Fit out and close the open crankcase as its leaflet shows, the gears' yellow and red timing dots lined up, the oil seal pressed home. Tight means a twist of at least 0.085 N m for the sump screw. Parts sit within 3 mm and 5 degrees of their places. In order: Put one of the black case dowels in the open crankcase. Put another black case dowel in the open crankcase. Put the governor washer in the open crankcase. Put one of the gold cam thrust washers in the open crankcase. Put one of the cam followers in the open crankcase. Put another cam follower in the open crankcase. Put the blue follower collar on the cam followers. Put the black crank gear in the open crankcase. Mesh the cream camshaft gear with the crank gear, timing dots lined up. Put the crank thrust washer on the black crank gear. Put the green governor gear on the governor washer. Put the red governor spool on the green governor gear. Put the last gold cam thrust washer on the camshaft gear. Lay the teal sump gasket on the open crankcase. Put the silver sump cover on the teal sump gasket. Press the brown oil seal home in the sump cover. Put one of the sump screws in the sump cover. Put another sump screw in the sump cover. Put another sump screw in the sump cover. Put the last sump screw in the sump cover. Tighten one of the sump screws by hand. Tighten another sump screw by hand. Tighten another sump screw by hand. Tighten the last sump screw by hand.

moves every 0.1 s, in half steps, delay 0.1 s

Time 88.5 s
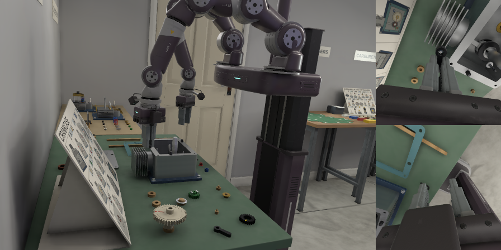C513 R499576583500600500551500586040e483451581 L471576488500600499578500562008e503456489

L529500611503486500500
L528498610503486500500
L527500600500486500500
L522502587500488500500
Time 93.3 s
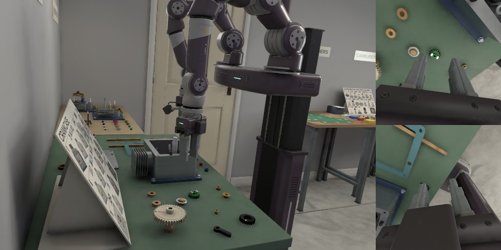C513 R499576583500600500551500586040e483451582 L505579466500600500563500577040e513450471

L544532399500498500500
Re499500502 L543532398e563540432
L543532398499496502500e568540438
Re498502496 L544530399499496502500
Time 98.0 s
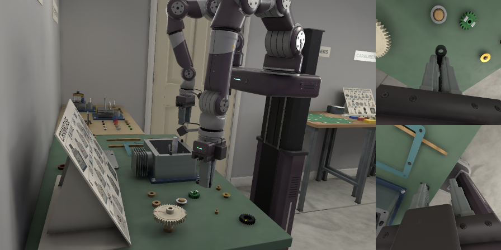C513 R499576583500600500551500586040e483451581 L514585446500600500563500578008e523457456

L454464600500502500500e468466587
L456464601e472468588
L456466601500502500500e475472588
L456466601
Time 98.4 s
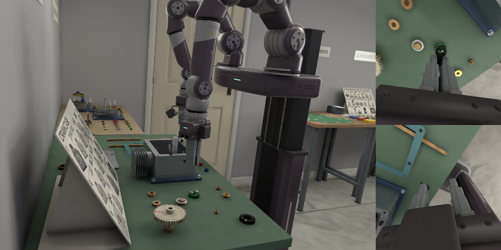C513 R499576583500600500551500586040e483451581 L504577467500600499563501577008e516450475

L457466602503502500500
L457466602503504500500
L457470602
L455476603502502501500
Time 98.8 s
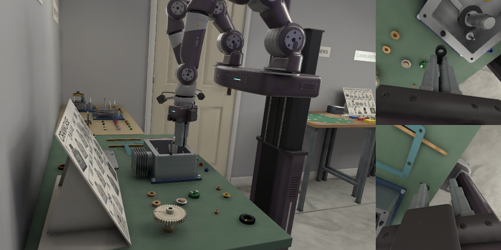C513 R499576583500600500551500586040e483451581 L496571486500600499565500576008e514446489

L455486603502502501500
L457496599
L460512592502502501500
L464532582502502501500
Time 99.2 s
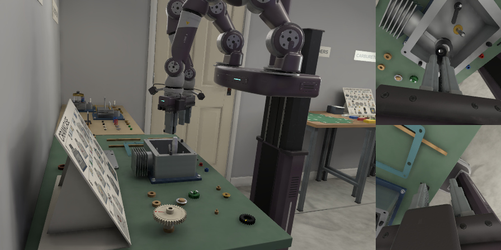C513 R499576583500600500551500586040e483451581 L486568508500600499566501575008e512445505

L471550562502502501500
L481562541
L489564522
L497556508
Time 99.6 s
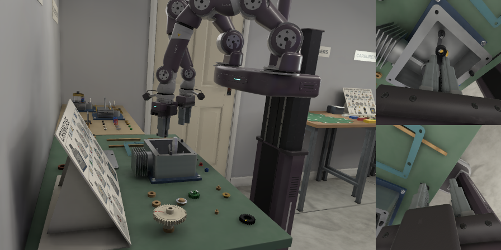C513 R499576583500600500551500586040e483451581 L480578522501600499567500574008e508457515

L502538501
L501518498
hold
L503498500
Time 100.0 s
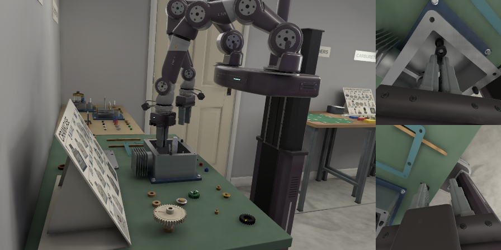C513 R499576583500600500551500586040e483451581 L479587523500600500567500574008e506465516

hold
L501502498
L501512498
L502516497
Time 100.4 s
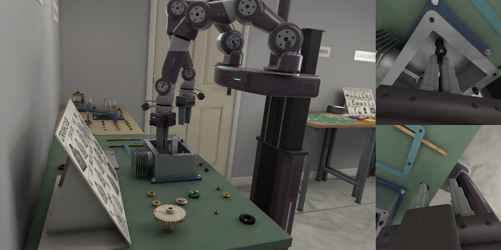C513 R499576583500600500551500586040e483451581 L479587523500600500567500574008e505465516

L501516498
L503520500
L503526500
L502528501
